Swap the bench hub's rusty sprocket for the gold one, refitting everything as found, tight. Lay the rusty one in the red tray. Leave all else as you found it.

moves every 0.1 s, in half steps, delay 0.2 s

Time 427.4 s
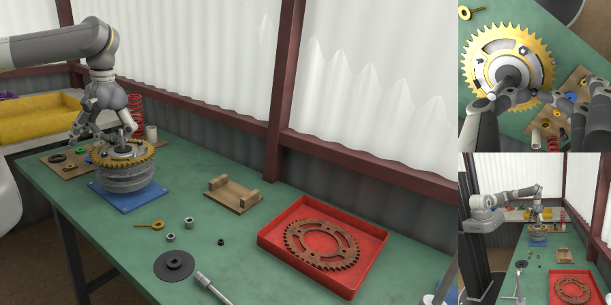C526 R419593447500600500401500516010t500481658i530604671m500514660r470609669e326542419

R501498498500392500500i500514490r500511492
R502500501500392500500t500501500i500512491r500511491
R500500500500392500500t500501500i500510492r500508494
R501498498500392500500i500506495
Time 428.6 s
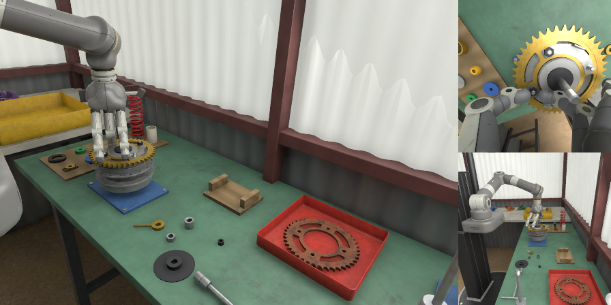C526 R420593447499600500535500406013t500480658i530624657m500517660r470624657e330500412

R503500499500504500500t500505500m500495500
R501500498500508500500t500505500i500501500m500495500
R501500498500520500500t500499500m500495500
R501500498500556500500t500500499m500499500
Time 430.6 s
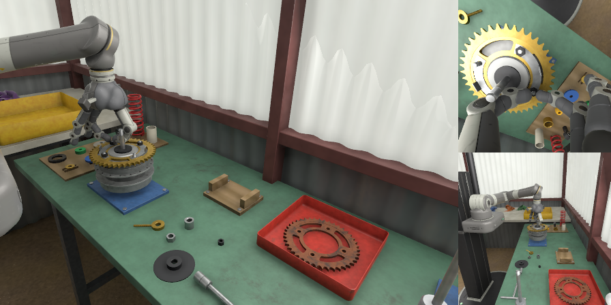C526 R419592447500600501403500524006t500483658i530601673m500512660r470600673e326543419

R501502498500490500500t500497500m500502500
R501500498499478502500t500496500m500504500r500502499
R501500498499444502500m500503500
R501500498500408500500t500499500i500507496m500503500r500507495
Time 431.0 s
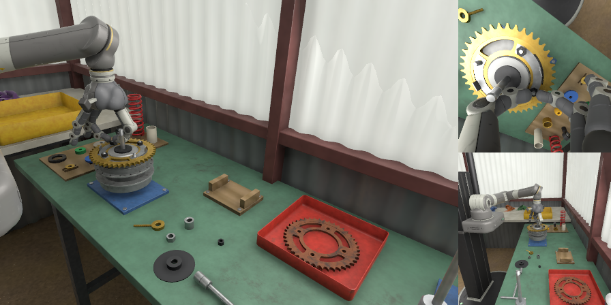C526 R419593447500600500402500521008t500482658i530603672m500513660r470604672e326543419

R500498500501392498500t500501500i500513491r500514491
R501498498501392498500i500515490r500516489
R501500498500392500500i500513490r500513490
R501500498500392500500i500509493r500508493e505434489
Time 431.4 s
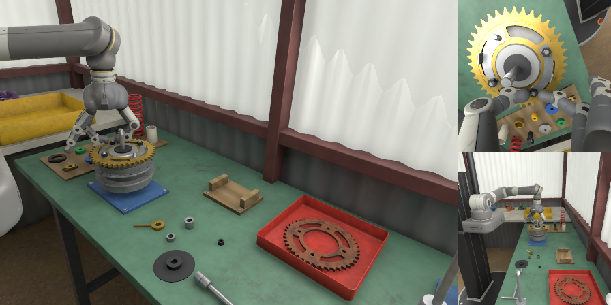C526 R419593447500600500408500461014t500480658i530610668m500517660r470610668e325530418

R500498500500392500500r500505496
R501500498501394498500
R503500499501392498500t500500499
R502500501498400499500
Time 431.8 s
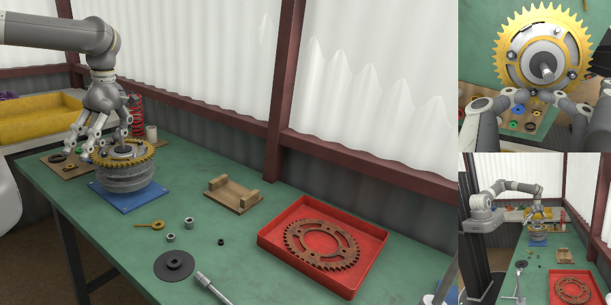C526 R419593447499600500467500406013t500480658i530623658m500517660r470623658e327514415

R500500500498440499500
R500498500500480500500i500500499
hold
Ri500501499r500500499
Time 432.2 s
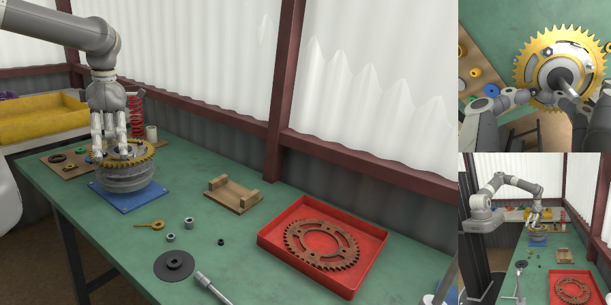C526 R420593447500600499534499406013t500481658i530624658m500517660r470624657e330500412

hold
Rr500501499
Rt500505500m500495500
hold
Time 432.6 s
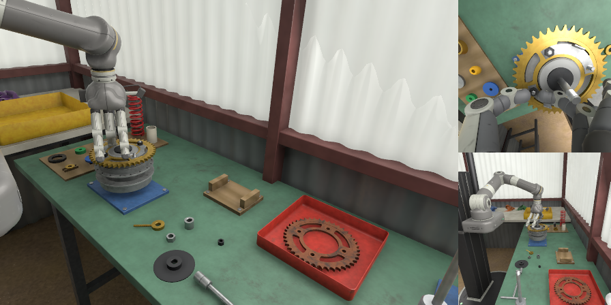C526 R420593447500600499535500406013t500481658i530625657m500517660r470621660e331500412

R500500500500506500500m500495500
R501502498500512500500t500499500m500495500
R501502498500536500500t500501498i500499501m500497498r500502498
R499502497500576500500t500505497i500494505m500492496r500499501e479562513
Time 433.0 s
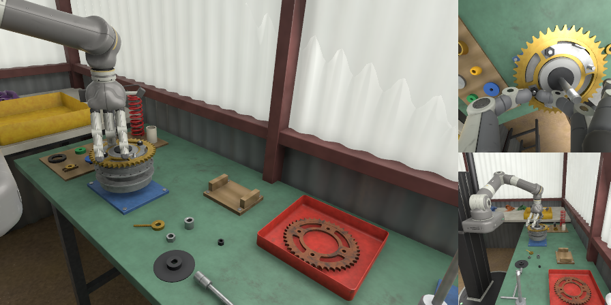C526 R420592447500600500533500406007t500483658i530625657m500513660r470623659e330500412

R498502499500602500500t500509495i500493506m500488493r500495504
R498500499500608500500t500510495i500492506m500487492r500492507
R498502499500608500500t500511495i500492506m500486492r500491507
R500502500500608500500i500492506r500492506
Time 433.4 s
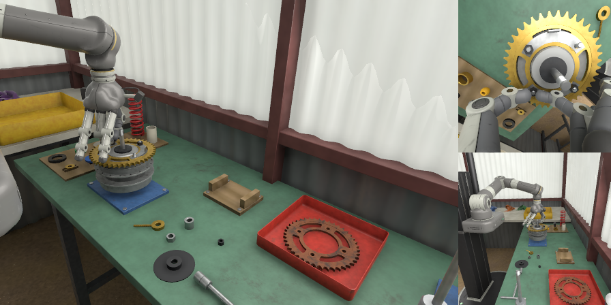C526 R419593447500600500483500401006t500482658i530620661m500512660r470621661e327511415

R500502500500608500500i500492505r500492505
R500502500500608500500t500510494i500492505r500494504
R500502500499608502500i500492505r500494504
R500502500499608502500i500492505r500494504
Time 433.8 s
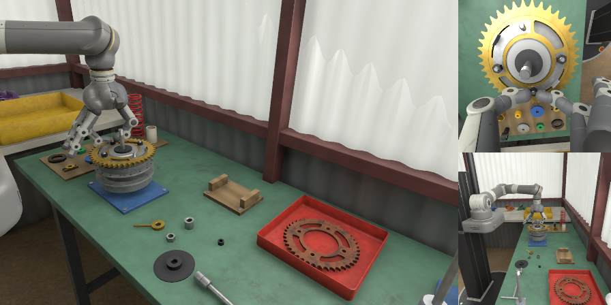C526 R419592447500600500421500438006t500483658i530612667m500512660r470612668e325528417

R500502500500582500500i500492505r500496502
R501502498500538500500i500492504r500499500
R501502498i500495502r500499500
Ri500497501r500497501
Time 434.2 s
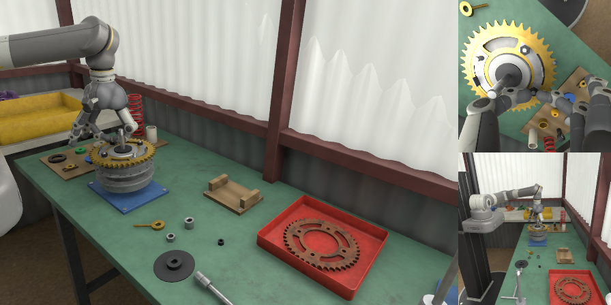C526 R419593448500600500402500520006t500483659i530601673m500512660r470603673e326542419

Ri500498501r500495502
Rt500505497i500499500m500492496r500499501
Rt500500501i500501500m500499500r500503499
R501502498500494500500t500498500m500501500
R501502498500486500500t500497500m500503500
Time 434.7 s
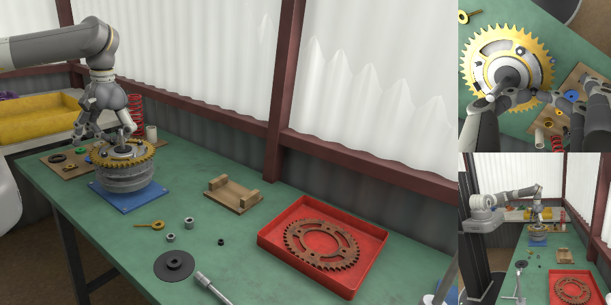C526 R419593448500600500403500524006t500483659i530595676m500512660r470600674e326543419

R501502498499460502500t500496500m500504500
R501500498499422502500
R501500498500400500500t500499500i500508496m500503500r500506496
R499498497501392498500t500501500i500516491r500513492
